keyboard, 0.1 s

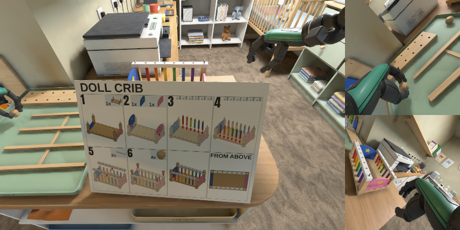R 264 257 475, -17 96 24, -54 -29 79, 34, tips 15 22 124, 24 71 125, 6 71 125, -10 40 66, -21 39 60. L -622 401 436, -2 100 1, -15 1 -99, 20, tips 15 -29 124, 23 -63 125, 6 -66 126, -10 -41 57, -21 -41 52. Base. Head 11 34. Camera 456, -3 71 70, 100 4 0

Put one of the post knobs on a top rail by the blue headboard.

R> x1 L> d17 r12 w7 q1 x15 index 1 0 -1 middle 0 1 -1
